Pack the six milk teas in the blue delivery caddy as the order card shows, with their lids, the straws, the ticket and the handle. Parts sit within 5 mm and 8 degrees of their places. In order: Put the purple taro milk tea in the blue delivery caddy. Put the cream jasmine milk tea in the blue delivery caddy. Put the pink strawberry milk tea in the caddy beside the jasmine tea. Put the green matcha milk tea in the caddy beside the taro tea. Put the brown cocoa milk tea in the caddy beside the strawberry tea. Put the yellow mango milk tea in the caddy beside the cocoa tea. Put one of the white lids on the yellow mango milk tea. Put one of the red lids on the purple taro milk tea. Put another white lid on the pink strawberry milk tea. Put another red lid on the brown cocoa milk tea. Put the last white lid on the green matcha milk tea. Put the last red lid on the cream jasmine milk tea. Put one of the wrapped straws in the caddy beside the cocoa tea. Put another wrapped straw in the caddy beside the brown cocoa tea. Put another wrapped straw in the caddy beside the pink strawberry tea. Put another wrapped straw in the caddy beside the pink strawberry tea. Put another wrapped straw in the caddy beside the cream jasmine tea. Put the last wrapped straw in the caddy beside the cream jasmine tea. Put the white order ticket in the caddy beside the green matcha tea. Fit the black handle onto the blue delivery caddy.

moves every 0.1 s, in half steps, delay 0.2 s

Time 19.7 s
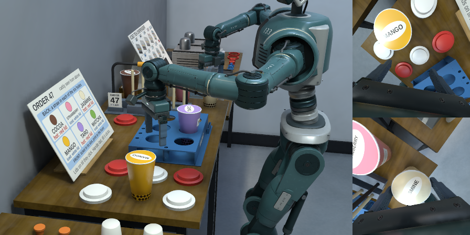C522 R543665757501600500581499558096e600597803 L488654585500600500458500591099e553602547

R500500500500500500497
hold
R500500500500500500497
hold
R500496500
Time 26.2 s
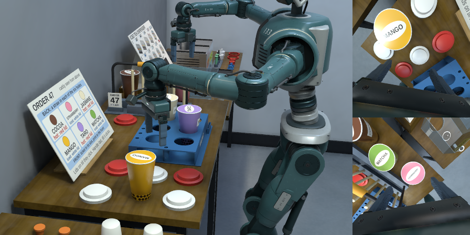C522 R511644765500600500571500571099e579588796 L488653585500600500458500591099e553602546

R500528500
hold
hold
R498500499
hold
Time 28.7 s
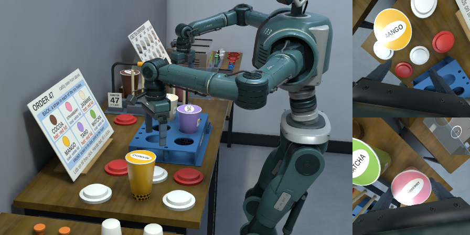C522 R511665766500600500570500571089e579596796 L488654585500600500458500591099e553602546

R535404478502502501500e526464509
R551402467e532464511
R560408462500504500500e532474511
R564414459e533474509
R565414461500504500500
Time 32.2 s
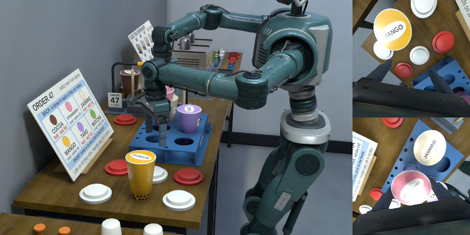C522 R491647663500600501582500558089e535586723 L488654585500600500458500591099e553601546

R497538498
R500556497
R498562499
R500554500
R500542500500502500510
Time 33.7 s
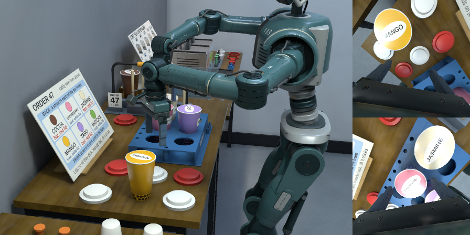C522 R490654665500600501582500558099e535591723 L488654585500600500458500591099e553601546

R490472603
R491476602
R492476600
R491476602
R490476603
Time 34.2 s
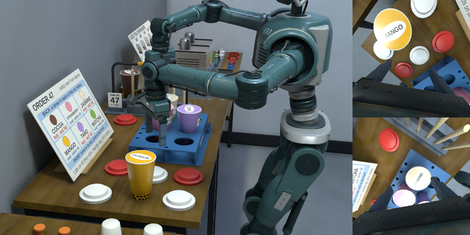C522 R488644690500600500582500558099e538583743 L488654585500600500458500591099e553601546

R491476602
R492476600
R491476602e531486552
R491476602
R491476602
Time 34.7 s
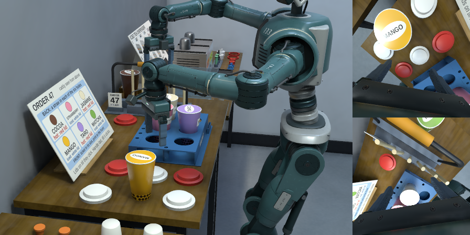C522 R486638717500600500582500558099e545581761 L488654585500600500458500591099e553601546

R493476603
R491476602
R490482603
R492496600
R492526593
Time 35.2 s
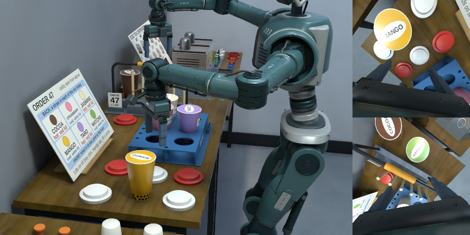C522 R484631745500600500582500558099e553579773 L488654585500600500458500591099e553601546

R494556577
R494582550
R495590524
R498580506
R500556500
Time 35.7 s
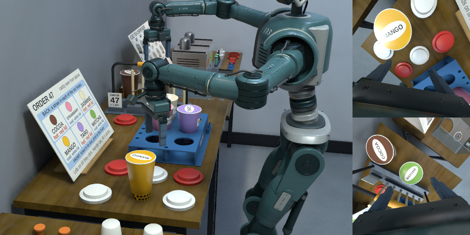C522 R482644764500600500582500558099e556585778 L488654585500600500458500591099e553601546

R500530500
R500510500
hold
hold
hold
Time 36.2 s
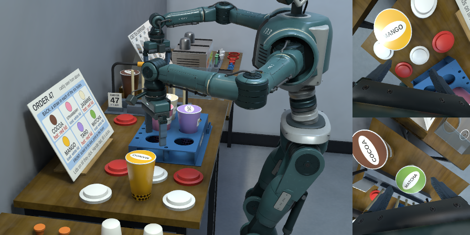C522 R482654765500600501582500558099e555591779 L488654585500600500458500591099e553601546

R500512500
R497524500
R497536500e500510497
R497542500499500502497e497510498
R498540499e497512498
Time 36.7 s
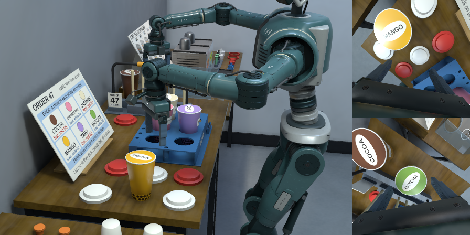C522 R482657765500600501582500558099e555592779 L488654585500600500458500591099e553601547

R498532499e497514498
R500518500e498508499
Re502502501
hold
R500498500500500500497
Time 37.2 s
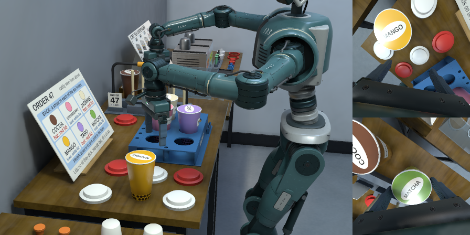C522 R481665765499600500582501558096e554595778 L488654585500600500458500591099e553601547

hold
R500500500500500500497
hold
R500500500500500500497
hold
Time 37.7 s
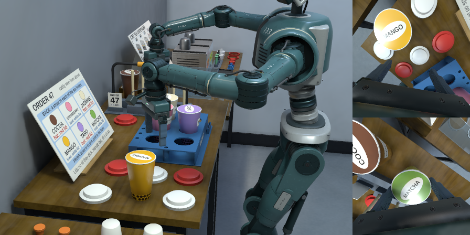C522 R481665765499600500582501558090e554595778 L488654585500600500458500591099e553601547

R500496500
R501478498
R508454499
R536438491502500501500
R568436485
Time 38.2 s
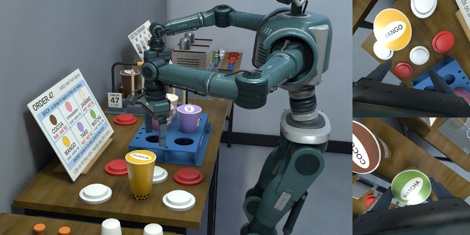C522 R482663765499600500582501558090e555595778 L488654585500600500458500591099e553601546

R592450482
R603464480
R608472477500500500500
R609472475
R608474477
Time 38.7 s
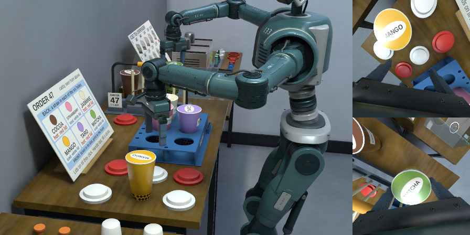C522 R500651761499600501582500558090e569587790 L488654585500600500458500591099e553601546

R608476477e575494532
R606476475500500500500
R602474467
R572478444
R541486416
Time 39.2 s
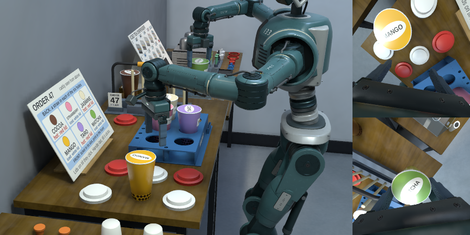C522 R531644753499600501582501558090e589587799 L488654585500600500458500591099e553602547

R503492396
R479496392e402466454
R469496389e394466439
R466498389e398472429
R465498391e406480422
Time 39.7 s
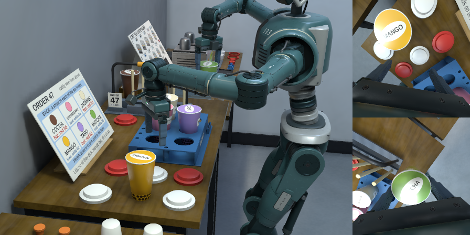C522 R537642733499600501582500558090e579582795 L488653585500600500458500591099e553602546

R466496389e411484414
R466496389e421488411
R468498391e430492408
R468498391497500500500e440494405
R470500397e450498408
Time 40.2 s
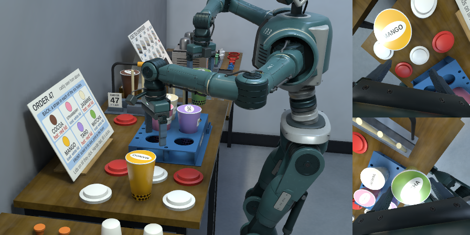C522 R527642701499600501582500557090e554577773 L488654585500600500458500591099e553601547

R479516430
R487530463
R494524488
hold
hold
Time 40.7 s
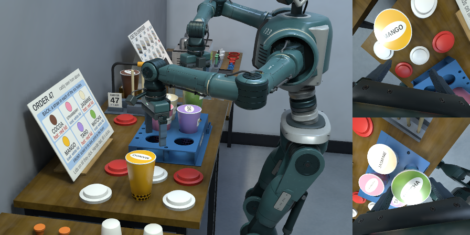C522 R521647682499600501582500557090e542578754 L488654585500600500458500591099e553601546

hold
R499518502
R499540502
R500560500
R498566499
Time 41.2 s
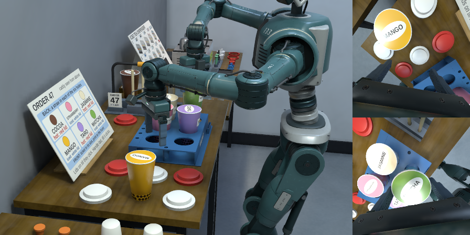C522 R521650682499600500582500557090e542580753 L488654585500600500458500591099e553601547

R500560500
R500544500500500500509
R500520500
hold
hold
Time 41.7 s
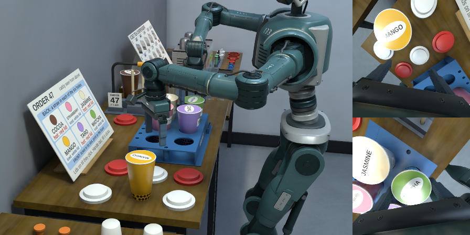C522 R521665682499600500582501558095e540588752 L488653585500600500458500591099e553601547

R500496500
R500478500
R499454504
R496426516
R489412536500498500500e524450535
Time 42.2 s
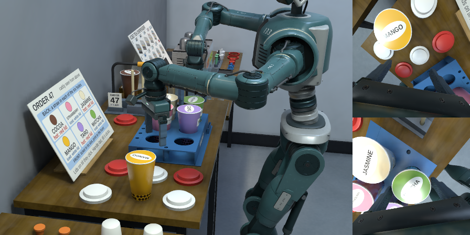C522 R521662682499600500582500558099e540588752 L488654585500600500458500591099e553601546

R479426564500496500500
R471450588501494498500
R465466600501494498500
R464470602500494500500
R465472603500494500500
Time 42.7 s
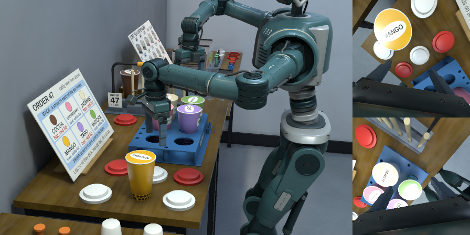C522 R516644698499600500580500560099e547579763 L488654585500600500458500591099e553602546

R465474603501494498500
R464474605501494498500
R464474605501494498500e534494534
R464472605500494500500
R465472603502494501500
